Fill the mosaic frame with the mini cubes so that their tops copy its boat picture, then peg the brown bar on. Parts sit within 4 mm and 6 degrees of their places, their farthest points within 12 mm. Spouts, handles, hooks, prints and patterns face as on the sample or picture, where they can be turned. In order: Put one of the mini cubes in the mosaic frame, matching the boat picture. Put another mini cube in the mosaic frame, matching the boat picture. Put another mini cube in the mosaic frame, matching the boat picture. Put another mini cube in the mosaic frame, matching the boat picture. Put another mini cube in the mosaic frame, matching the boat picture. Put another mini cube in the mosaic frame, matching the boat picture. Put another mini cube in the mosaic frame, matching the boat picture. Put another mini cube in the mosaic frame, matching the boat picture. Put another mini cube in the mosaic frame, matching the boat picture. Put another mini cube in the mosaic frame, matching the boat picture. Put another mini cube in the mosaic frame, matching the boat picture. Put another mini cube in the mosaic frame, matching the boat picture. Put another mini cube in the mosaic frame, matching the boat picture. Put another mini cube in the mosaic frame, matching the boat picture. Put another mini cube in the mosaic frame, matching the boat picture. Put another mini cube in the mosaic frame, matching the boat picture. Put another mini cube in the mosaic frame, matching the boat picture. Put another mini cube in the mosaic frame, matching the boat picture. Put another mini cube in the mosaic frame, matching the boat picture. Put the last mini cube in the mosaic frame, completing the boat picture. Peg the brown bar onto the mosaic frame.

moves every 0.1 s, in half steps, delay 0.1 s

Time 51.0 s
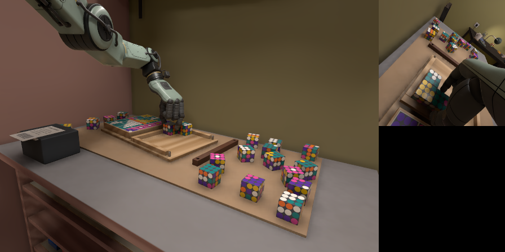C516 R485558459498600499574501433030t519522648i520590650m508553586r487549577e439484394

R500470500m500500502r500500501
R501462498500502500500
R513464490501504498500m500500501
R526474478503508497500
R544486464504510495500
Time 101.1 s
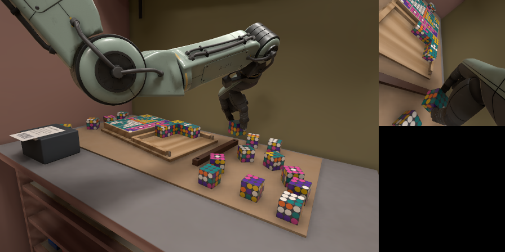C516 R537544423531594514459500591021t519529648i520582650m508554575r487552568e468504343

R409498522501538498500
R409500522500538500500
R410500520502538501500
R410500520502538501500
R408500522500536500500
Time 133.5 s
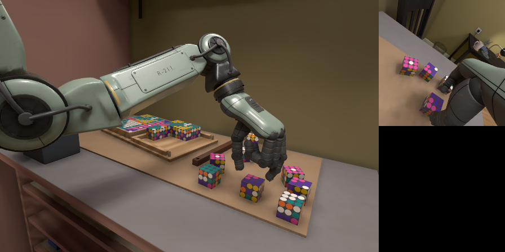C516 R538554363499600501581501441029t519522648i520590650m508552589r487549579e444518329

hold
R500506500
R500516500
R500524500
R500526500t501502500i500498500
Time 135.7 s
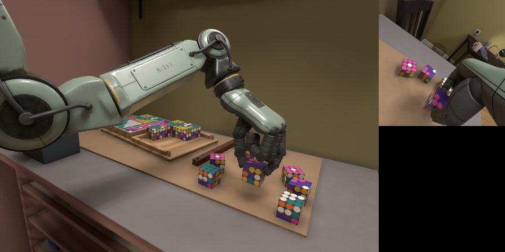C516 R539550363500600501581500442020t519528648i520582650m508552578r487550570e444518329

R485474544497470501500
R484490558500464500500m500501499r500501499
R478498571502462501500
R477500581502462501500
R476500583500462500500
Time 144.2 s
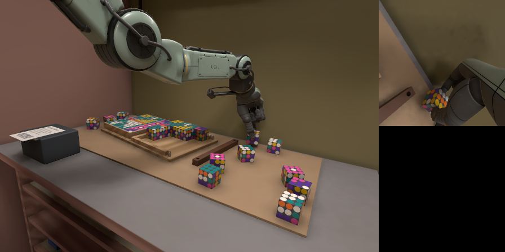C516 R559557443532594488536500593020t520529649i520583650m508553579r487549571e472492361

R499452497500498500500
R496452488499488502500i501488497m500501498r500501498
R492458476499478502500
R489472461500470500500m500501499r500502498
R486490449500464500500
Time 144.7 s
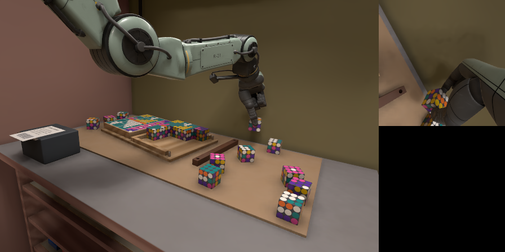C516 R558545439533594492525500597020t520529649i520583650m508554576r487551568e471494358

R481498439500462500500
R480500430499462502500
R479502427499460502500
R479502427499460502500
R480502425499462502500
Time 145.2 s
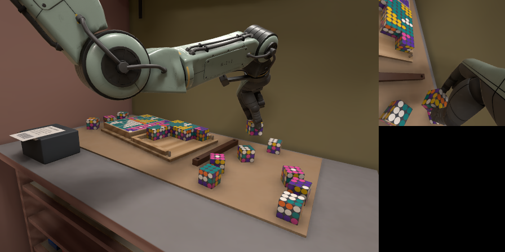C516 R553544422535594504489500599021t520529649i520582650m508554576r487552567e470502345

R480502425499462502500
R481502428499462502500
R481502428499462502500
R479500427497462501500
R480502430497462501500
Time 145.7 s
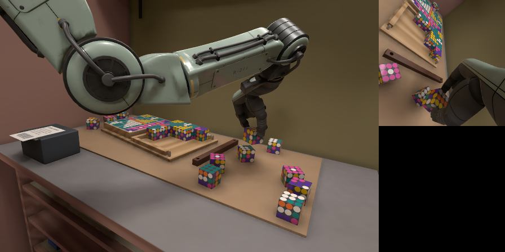C516 R547544402532593516454500589021t520529649i520582650m508554576r487552567e470506335

R486514438499462502500
R489526451499462504500
R492526467499470502500
R495520481499480502500
R497510492497490501500
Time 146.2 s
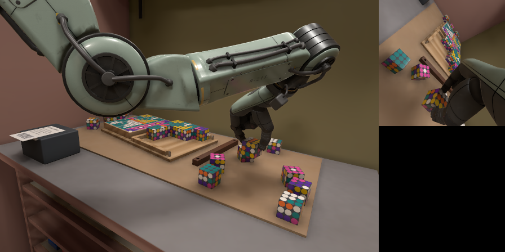C516 R543549389524594525429500570021t520529649i520582650m508554576r487552567e473505330

R499502497
hold
hold
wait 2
R500516500
R500532500
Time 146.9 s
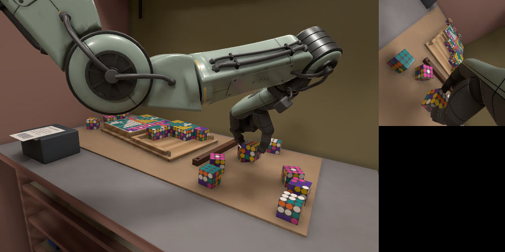C516 R543549389523594525427500568021t520529649i520582650m508554576r487552567e474504330

R500540500500502500500
R500538500
R499530497
R498522499t501510498i501491498
R500514500t500503499i500497499
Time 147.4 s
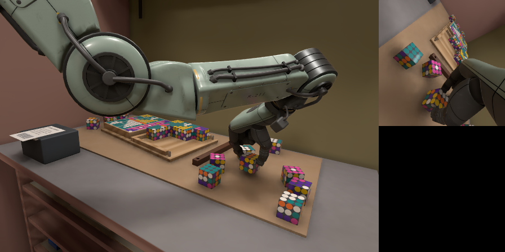C516 R543559389524594525427500569021t520529649i520582650m508554576r487552567e474505329

R500510500t500499500i500501500
hold
Rt500499500
Rt500499500i500501500
Rt500497500i500503500
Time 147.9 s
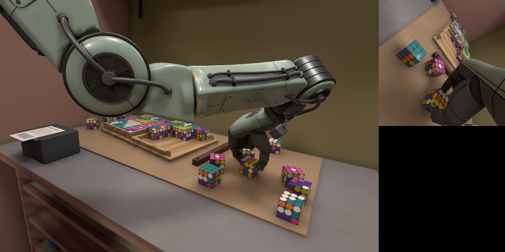C516 R543561389524594525427500569023t519527649i520584650m508554576r487552567e474505329

R500500500t500495500i500505500m500499504r500498504
Rt500497500m500500507r500497507
Rm500500507r500497508
Rm499500507r500499507
Rm499499506r500500505
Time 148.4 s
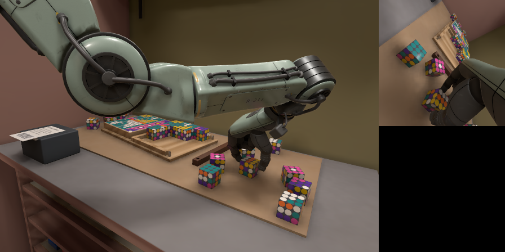C516 R543561389524594525427500569030t519523649i520589650m508554583r487549574e474505329

R498492499m500499505r500500503
R498482499m500500502r500500502
R500472500m500500501
R499464502500502500500
R499458502499510502500
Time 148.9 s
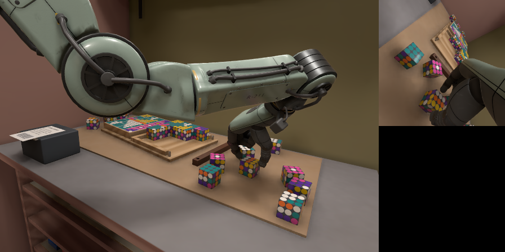C516 R543558389524594525427500569030t519523649i520590650m508553589r487549579e473505329

R499458502496520505500
R501468503496530505500
R501480503495534507500
R499490502495536507500
R501498503495536507500
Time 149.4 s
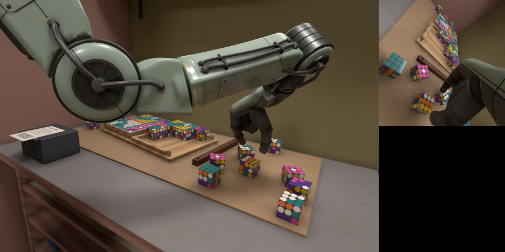C516 R543548389525595517443500582029t519523649i520590650m508552589r487549580e470507329

R500500504497536507500
R501500503497536507500
R499500502498536506500
R501498503500536506500
R501500503499536508500
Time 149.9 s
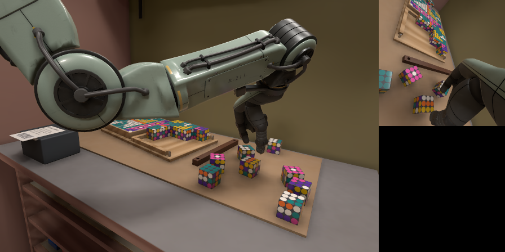C516 R543548389522598505475500597029t519523649i520590650m508552589r487549580e465510328

R502500501499536508500
R502500501500536506500
R501500503502536507500
R501500503502536507500
R502498501502536507500
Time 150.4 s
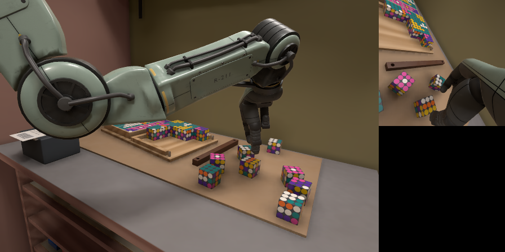C516 R543548389514599499510500599029t519523649i520590650m508552589r487549580e460512328

R503500499502536507500
R502500501502536507500
R502500501503536508500
R500504500504536506500
R501518498504536506500
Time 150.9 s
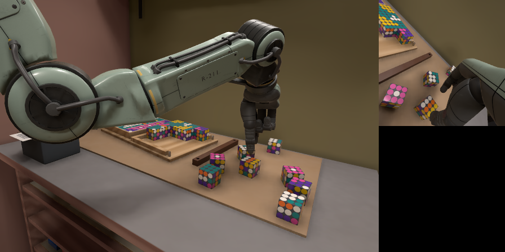C516 R543548389505600497544500590029t519523649i520590650m508553589r487549580e456514328

R501528498504534506500
R502526501503526503500
R500520500501518503500
R500512500502510501500
hold
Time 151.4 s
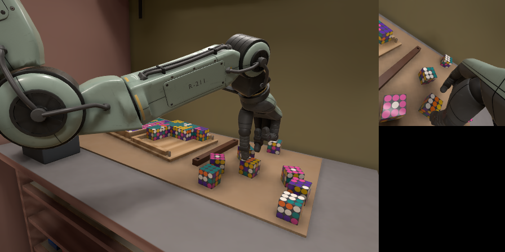C516 R543554389500600500567500574029t519523649i520590650m508552589r487549580e452516327

hold
R500498500
R500500500
R500506500
R500514500
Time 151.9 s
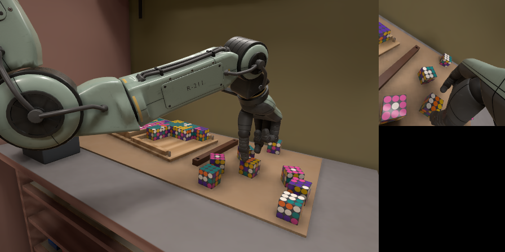C516 R544554389500600500568500573029t519523649i520590650m508552589r487549580e451516327

R500522500500502500500
R500528500t500502500i499498500
R500524500t500505500i500495500
R500516500i500495500
R498510499t500504500i500495500
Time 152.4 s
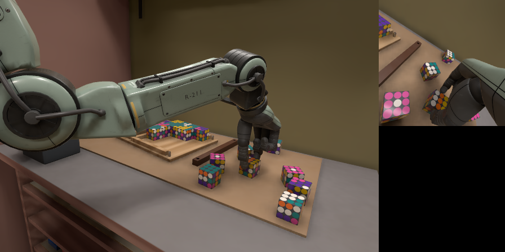C516 R544560389500600500569500573025t519526649i520587650m508552589r487549580e450516326

Rt500504500i500495500
R500500500t500501500i500498500
Rt501505499i501493499m500500498r500500498
Rt501510497i502489497m500500496r500500496
Rt501512497i502488497
R500498500t501513497i502488497m500500496r500500497
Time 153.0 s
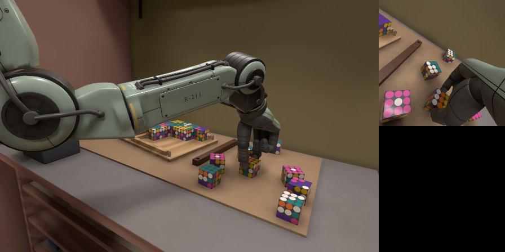C516 R544561389500600500569500573020t520528648i520583650m508553586r487549577e450516326

R500492500t501513498i501488498m500500496r500500497
R500484500m500500496r500500497
R500472500m500500496r500501497
R500462500m500500496r500501497
R499454502
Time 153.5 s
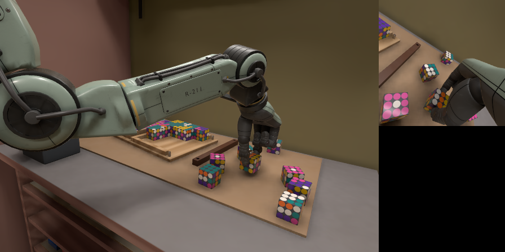C516 R544557389500600500569500573020t520529648i520583650m508553580r487549572e450516326

R499452502499498502500m500501497r500501497
R493452508499488502500
R486456514500478500500
R476474523500470500500t501512498r500501499
R466488532500464500500
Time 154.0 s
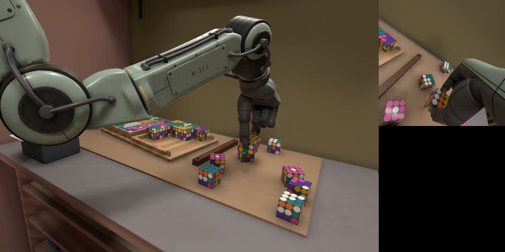C516 R541545391501600500560500580020t520529648i520583650m508554576r487551568e454515328

R459498540499462502500
R453500544499462502500t501511498i502489498
R452500546500462500500t500510498
R452500546502462501500i501490498
R451500543501464503500t501509498
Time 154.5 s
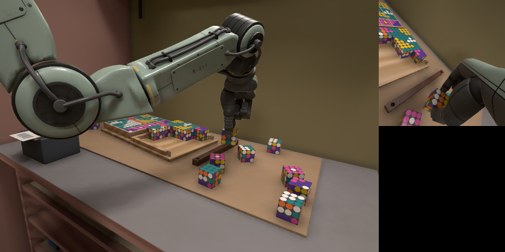C516 R529544403501600500527500596020t519529649i520583650m508554576r487551568e455514331

R453500544501464503500i501491498
R452498546500462500500t501508498
R452500546500462500500t500509498
R452500546502464501500t501512498i502489498
R453500544501464503500t501513497i502488497
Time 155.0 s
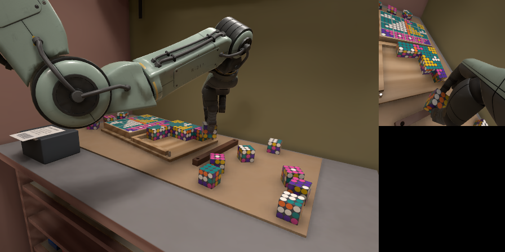C516 R516544415501600500492500600021t519528648i520583650m508554576r487551568e456512337

R453498544499464502500
R452498546500462500500
R452500546500462500500
R452500546502464501500
R450498545501464503500
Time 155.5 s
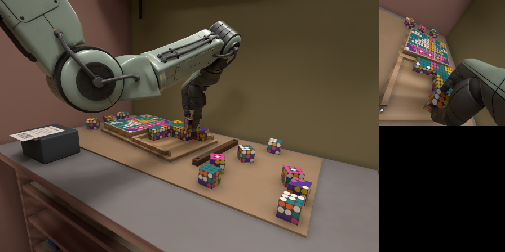C516 R503544428501600500457501590020t519529648i520583650m508554576r487551568e458508346

R453498542499464502500
R460500536500462500500
R469504531502464501500
R479508522502472501500
R487512510500482500500
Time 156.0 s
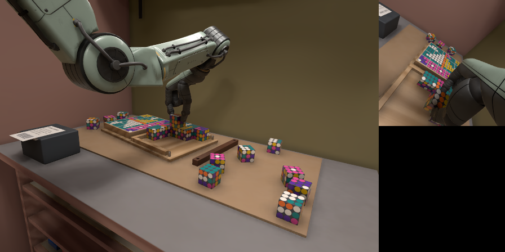C516 R492545438500600500429500570020t519529648i520583650m508554576r487551568e460502356

R494508504500490500500
hold
hold
R501514498502502501500
R503530499504504501500
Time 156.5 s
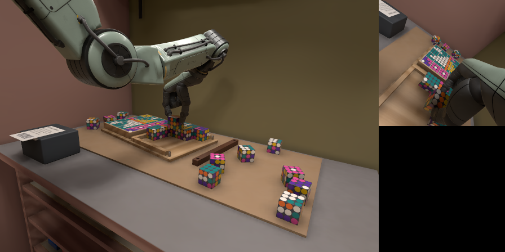C516 R491546439500600500425500566020t519529648i520583650m508554576r487551568e461500359

R501536498
R501534498
R500530500
R501526503t501509498i501491498
R503518503t500503500i500497500
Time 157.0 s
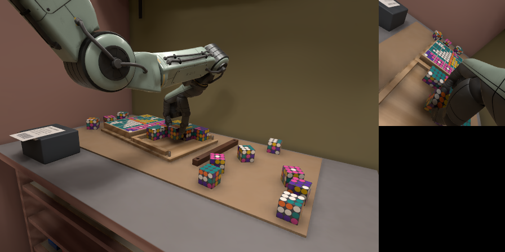C516 R491556439499600501426499567020t519529648i520583650m508554576r487551568e460501357

R503512503t500499500i500501500
R501506503
R500504500i500501500
Rt500499500
R500500500502500501500t500497500i500503500
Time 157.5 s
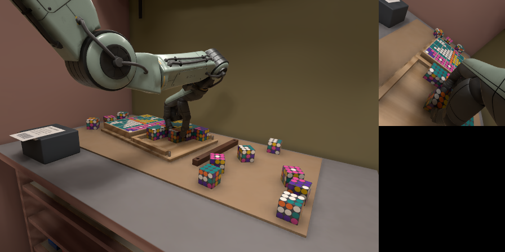C516 R491558439500600502426499567023t520527648i520585650m508554576r487551568e461501358

R501496498509498510500t500495500i500505500m500499504r500499503
R504494495518496520500m500499508r500498507
R507492492522498526500t500498500m500498509r500497508
R507494492523500528500m500500507r500499506
R504496495525500529500m500500505r500499505
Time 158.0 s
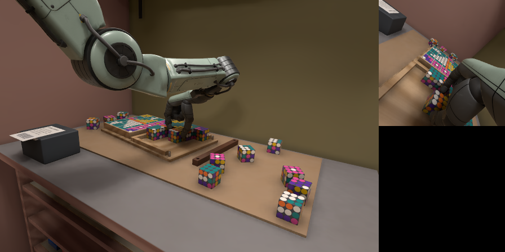C516 R492557439484598515426478564029t519523648i520590650m508552585r487549575e464500356

R497498501522500526500m500501503r500500503
R487500510513500516500r500500502
R480500518m500500501
R477500521
R478500517
